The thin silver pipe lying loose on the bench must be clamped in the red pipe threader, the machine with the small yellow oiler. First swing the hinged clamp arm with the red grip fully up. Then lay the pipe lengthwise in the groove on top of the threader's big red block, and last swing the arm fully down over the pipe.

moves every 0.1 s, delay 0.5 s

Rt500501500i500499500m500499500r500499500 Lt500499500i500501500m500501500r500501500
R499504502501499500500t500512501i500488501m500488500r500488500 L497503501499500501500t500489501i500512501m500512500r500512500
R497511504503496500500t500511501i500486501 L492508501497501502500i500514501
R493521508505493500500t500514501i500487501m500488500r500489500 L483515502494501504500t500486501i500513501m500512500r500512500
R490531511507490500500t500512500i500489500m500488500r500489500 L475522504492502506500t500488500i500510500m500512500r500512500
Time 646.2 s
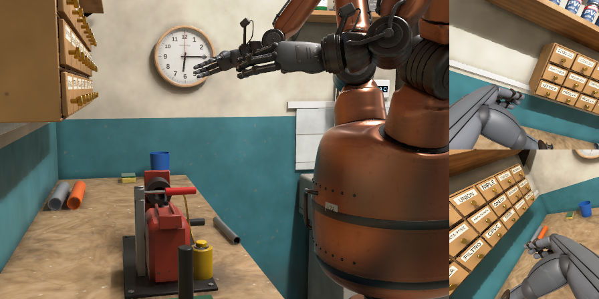C508 R488488613419528449453521586081t513490603i518589604m503590605r489590602e590416615 L521494472446529579584510554081t513510603i518411604m503411605r489410602e601421466

R489539512509488501500t500504500i500499500m500499500r500493500 L471529508490502508500t500495500i500502500m500501500r500507500
R491543512510486501500t501513499i500493499m500496499r500493500 L470534513487502510500t501486499i500508499m500504499r500506500
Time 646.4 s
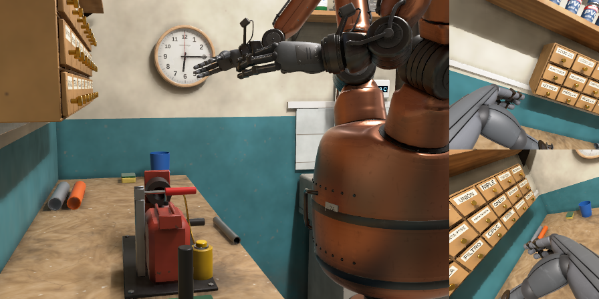C508 R488488613419528449453521586081t513491604i518588605m503589605r489589602e590416615 L521495472445529579583510554081t513509604i518412605m503411605r489411602e601421466

R495545510511485501500t500502500i500499500m500499500 L474535518486502511500t500496500i500501500m500502500
R498545508511485500500t500513499i500492500m500494500 L480534523486503511500t500486498i500508499m500507499
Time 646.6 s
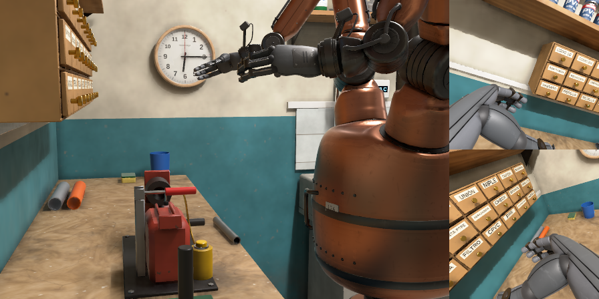C508 R487491614421530446450518584066t513500604i518577605m503579605r490579602e587417615 L518497472446531578584514553066t513501604i518423605m503421605r489421602e598422465

R502544505511485500500t499499500i500499500 L484533527486503511500t499503500i500499500m500503500
R505544502511486501500t500508499i500495499m500498500 L486533529486503510500
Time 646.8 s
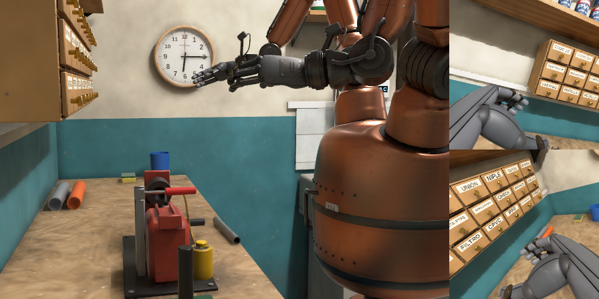C508 R485498616425533442443513581052t513507605i518571606m503573605r490573602e579418617 L513502474445533577584522550053t513493605i518429606m503428605r489427602e590425462

R506544499510486501500t500495500i500502500m500499500 L487533531486503510500
R507543498510485501500m500499500 L489533533486503511500e462537513
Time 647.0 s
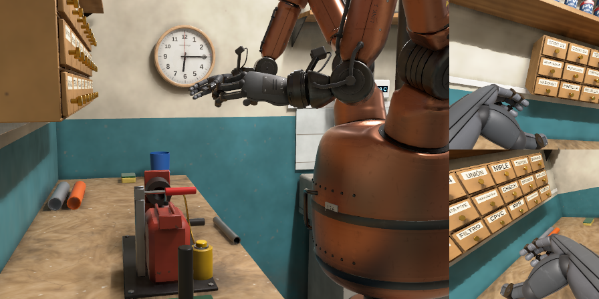C508 R483508619432537437434507575047t513511604i518569605m503573605r490570602e567423620 L506510477444537574582533546046t513488604i518431605m503427605r490430602e578431460

R508543498511485501500 L490533533487502511500
R509543498511485500500 L491533534486502511500
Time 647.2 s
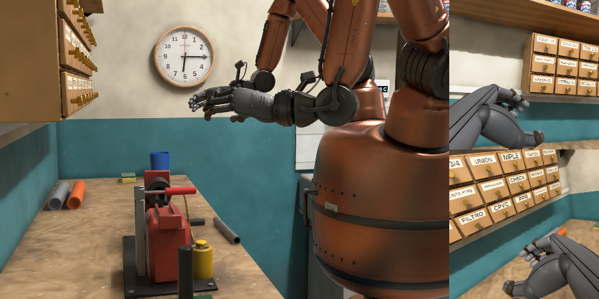C508 R483518620439543433426501567040t513515604i518566606m503570605r490569602e557429624 L502518482443540572580544540038t513483604i518434605m503431605r490431602e568438459

R510542497511485500500 L493533535486503510500
R511542496511486501500 L494532535486503510500
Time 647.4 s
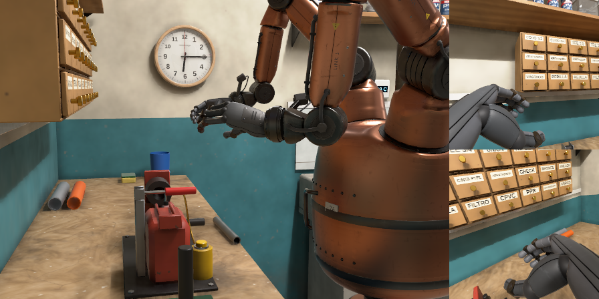C508 R485528620446547430419495559038t513517604i518565605m503568605r490569602e550435627 L499525488441543569578554533043t512488604i518432605m503432605r490431602e560446460

R512543495511486501500 L494530533487503510500
R512543494511485500500 L495527531489503509500
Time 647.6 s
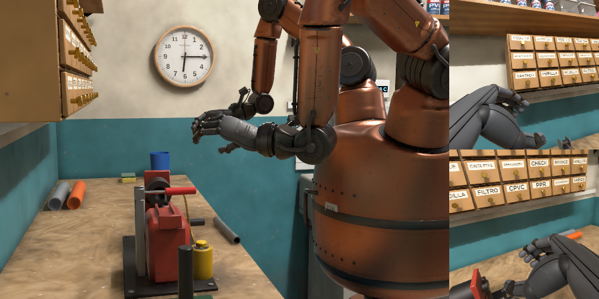C508 R486538619454552428413490549042t513513604i518567605m503568605r490569602e543443630 L496533495439545566573563525045t512489604i518431605m503431605r490431602e552454462

R513542494511485500500 L496521524491502507500
R513542493511485501500 L498514517494501504500e492514516
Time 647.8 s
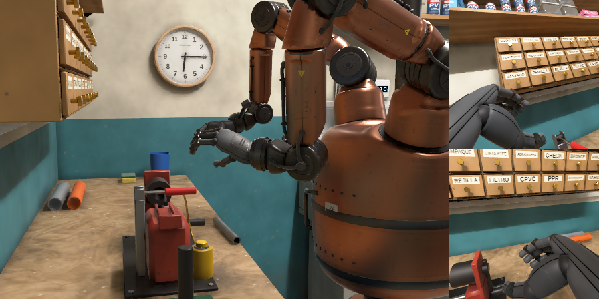C508 R489547619462558428408487537043t513512604i518567606m503568605r490569602e538450632 L494540503437547562568571516045t512489604i518431605m503431605r490431602e545462466

R514542492511485501500 L499507509496500502500
R514543492511485501500 L500503503
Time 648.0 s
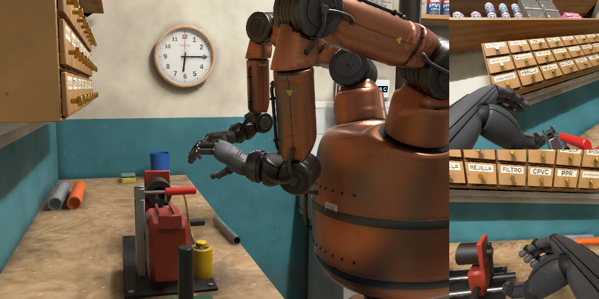C508 R491557618469564430405483526044t513511604i518567606m503568605r490569602e534458634 L492547510434548558563577507045t512489604i518431605m503431605r490431602e539470470

R513540493510487501500e488531492 L501501500500500500500
R512536493509488500500e489527490
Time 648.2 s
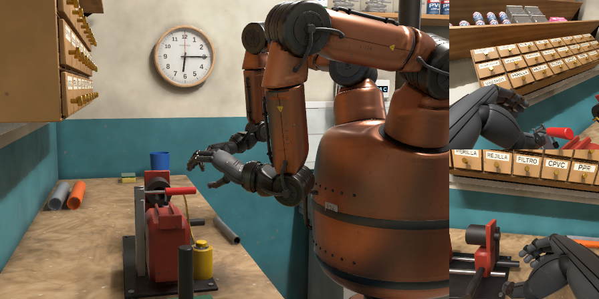C508 R494566617477570432403481513044t513511604i518567606m503568605r490569602e531465635 L491553516433548556558581500045t512489604i518431605m503431605r490431602e536477475

R510528494508490500500e494519494
R507519497506493500500e497513497 L500499500
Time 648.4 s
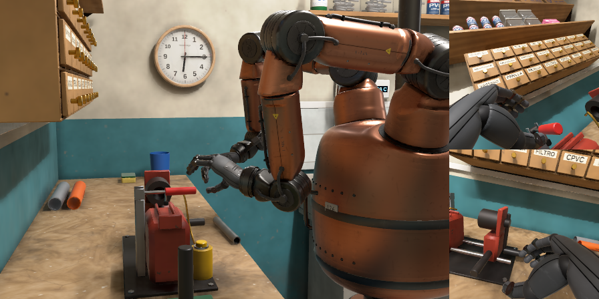C508 R497576615484575436402480501044t513511604i518567606m503568605r490569602e528472635 L491555519432549555556583496045t512489604i518431605m503431605r490431602e534481478

R504510499503496500500
R502504499
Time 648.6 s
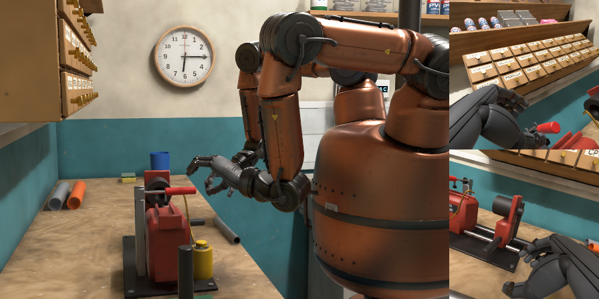C508 R500585614490580440403479488044t513511604i518567606m503568605r490569602e526480634 L490556520431549554555583495045t512489604i518431605m503431605r490431602e533481479

hold
hold
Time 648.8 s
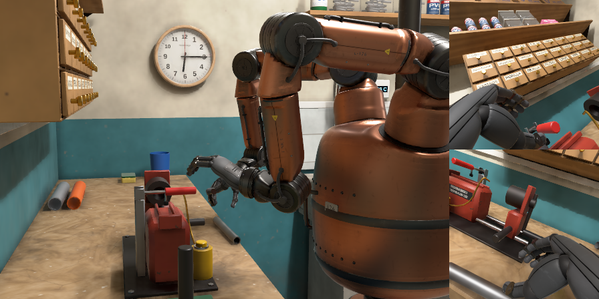C508 R503593612495583445404480479044t513511604i518567606m503568605r490569602e524486632 L491556520431549554555583496045t512489604i518431605m503431605r490431602e533481479

hold
hold
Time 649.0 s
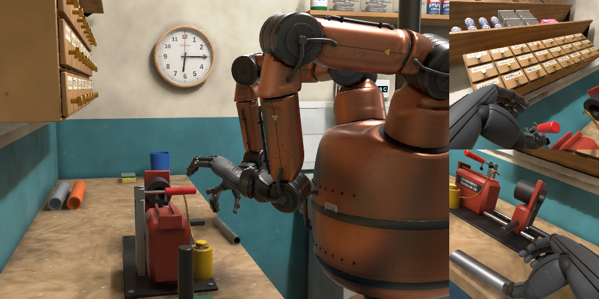C508 R504596612497585448405481474044t513511604i518567606m503568605r490569602e523489631 L490555520431549554555583496045t512489604i518431605m503431605r490431602e533481479

R500507497 L497503503
R500515493 L492507507
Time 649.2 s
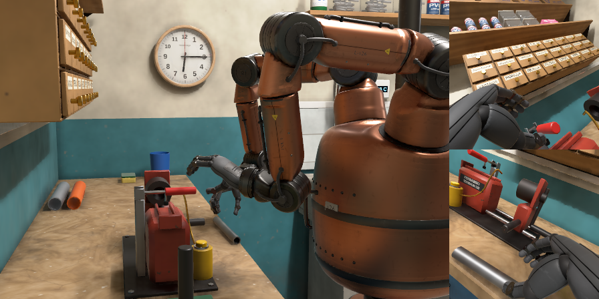C508 R505597612498585448406481473044t513511604i518567606m503568605r490569602e523490631 L490555520431549554556583496045t512489604i518431605m503431605r490431602e533481479

R499522489 L486512512
R499525487 L482514515
R500520488 L482514515
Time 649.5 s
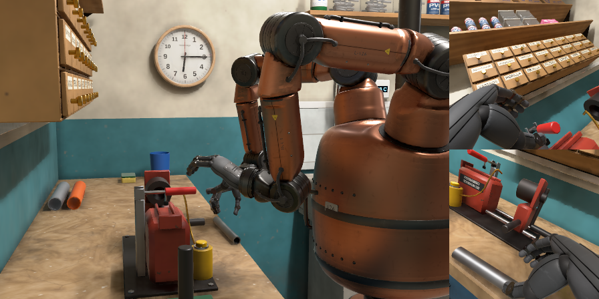C508 R505597612498585448406481473044t513511604i518567606m503568605r490569602e523490631 L490555520431549554556583496045t512489604i518431605m503431605r490431602e533481479

R500513492 L483512514
R500506496 L487509510
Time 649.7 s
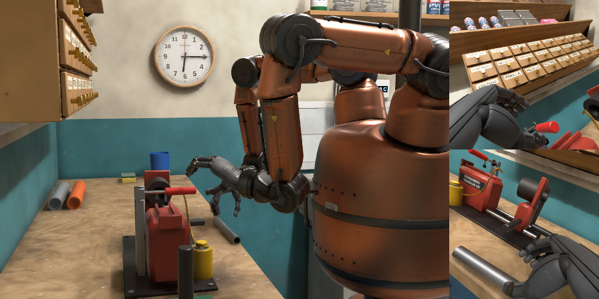C508 R505599611498585448406481473044t513511604i518567606m503568605r490569602e523491631 L490557521432549554556583496045t512489604i518431605m503431605r490431602e533482479

L492506507
L496503504
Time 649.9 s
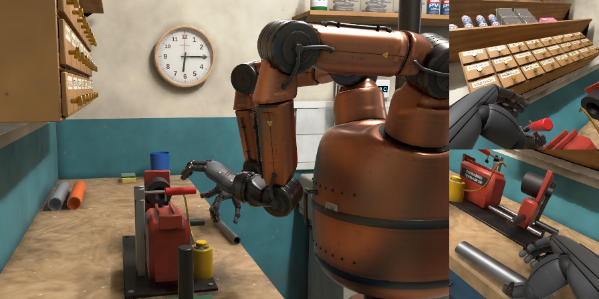C508 R504604608498585448406481473044t513511604i518567606m503568605r490569602e522496630 L486560524432549554556583495045t512489604i518431605m503431605r490431602e532485481

hold
hold
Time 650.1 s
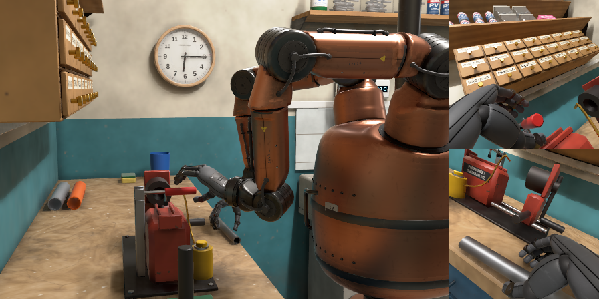C508 R504608606498585448406481473044t513511604i518567606m503568605r490569602e522500630 L482562527432549554555583496045t512489604i518431605m503431605r490431602e531488483

hold
R500500500
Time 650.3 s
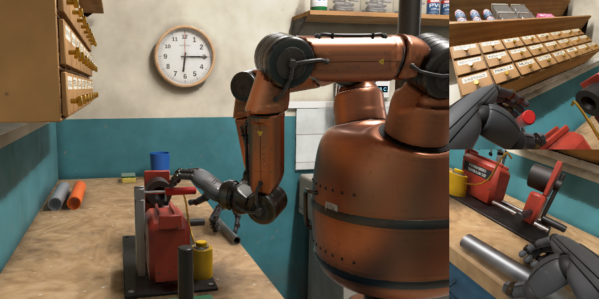C508 R504609606498585448406481473044t513511604i518567606m503568605r490569602e522502629 L479564529432549554556583496045t512489604i518431605m503431605r490431602e531491485

R500502500 Lr500502500
R500503500
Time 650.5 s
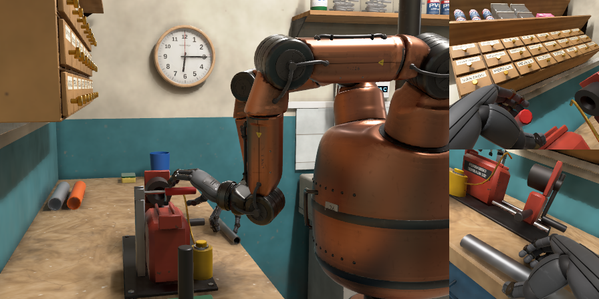C508 R504609605498585448406481473044t513511604i518567606m503568605r490569602e522502629 L479565529431548554555583496045t512489604i518431605m503431605r490430602e531491486

R500503500
R500502500 Lr500503500
R500499500 L500500500
hold
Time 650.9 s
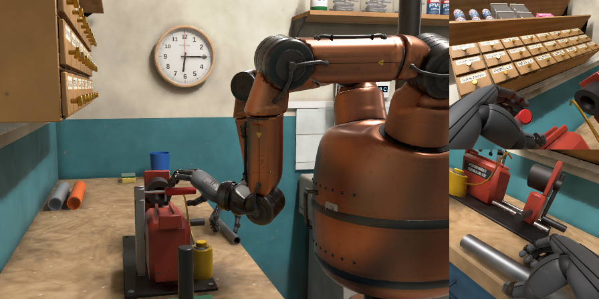C508 R504610606498585448406481473044t513511604i518567606m503568605r490569602e522502629 L479565529431549554555583496045t512489604i518431605m503431605r490430602e531491486

hold
Lr500504500
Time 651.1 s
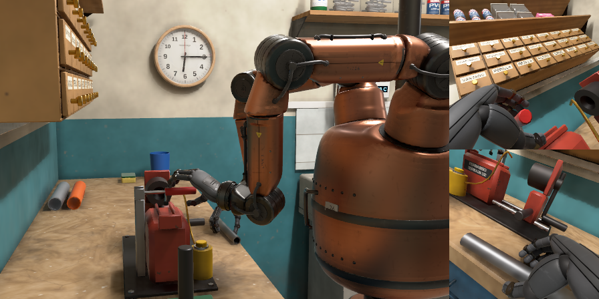C508 R504610606498585448406481473044t513511604i518567606m503568605r490568602e522503629 L479565529431549554555583495045t512489604i518431605m503431605r490430602e531491486

hold
hold
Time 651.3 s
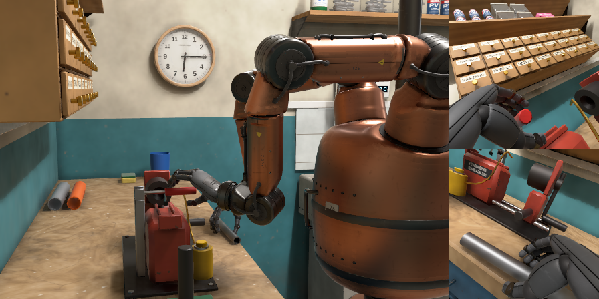C508 R504610606498585448406481473044t513511604i518567606m503568605r490568602e522503629 L479565529431549554555583495045t512489604i518431605m503431605r490430602e531491486

Rt500505500i500495500m500495500r500495500 Lt500495500i500505500m500505500r500501500
R501500500 Lr499500500
Rt500505500i500495500m500495500r500495500 Li500505500r499500500
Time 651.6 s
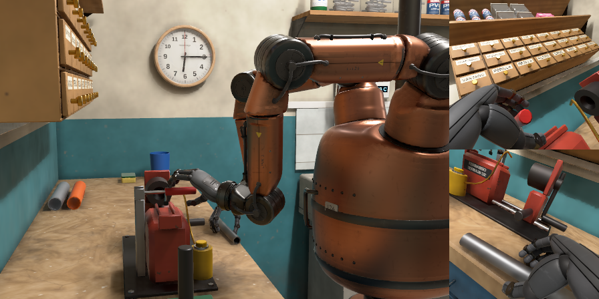C508 R504610606498585448406481473044t513511604i518567606m503568605r490568602e522502629 L479565529431549554555583495045t512489604i518431605m503431605r490430602e531491486

Rt500504500i500494500m500495500r500495500 Lt500496500i500505500m500504500r500501500
Rt500504500i500494500m500495500r500495500 Lt500496500i500505500m500504500r500501500
Rt500499500i500494500m500495500r500495500 Li500505500m500504500
Ri500494500m500495500r500494500 Lt500496500i500505500m500502500r500501500
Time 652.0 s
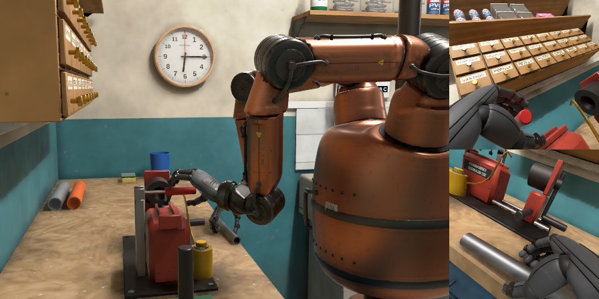C508 R504610606498585448406481473042t513512604i518567606m503567605r490568602e522502629 L479565529431549554555583495044t512489604i518432605m503432605r490430602e531491486

Ri500494500m500495500 Lt500496500i500505500m500499500
Ri500494500m500495500r500494499 Lt500496500i500505500
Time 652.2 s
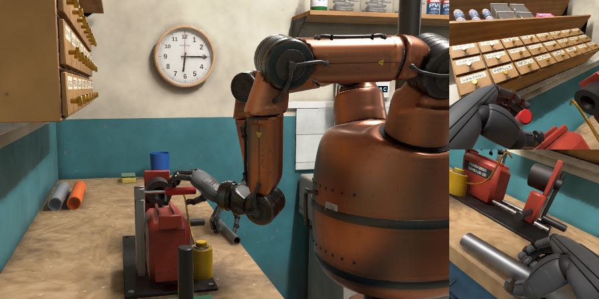C508 R504610606498585448406481473035t513516604i518563606m503563605r490566602e522502629 L479565529431549554555583495037t512485604i518436605m503436605r489429602e531491486

Ri500499499m500495500r499494499 Lt500496500i500505500
Rm500495500r499494499 Lt500496500i500505500
